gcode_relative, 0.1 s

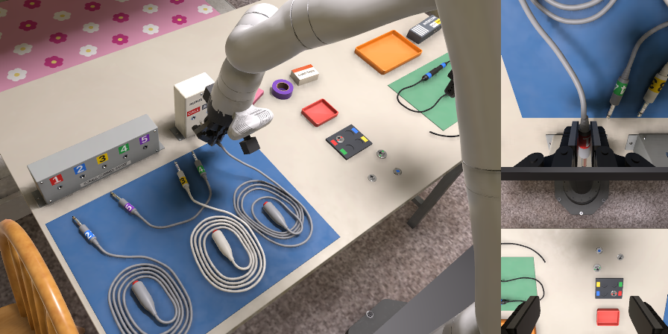R 375 23 259, 0 0 -100, 0 100 0, 85. L 638 396 75, 26 0 -96, 0 100 0, 11. Camera 164 763 776, 42 -43 -80, -60 -79 11

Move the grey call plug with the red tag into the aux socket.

T2 G91 G1 X0.2 Y-9.3 Z0.2 A0.0 B0.0 C0.0 S0.4
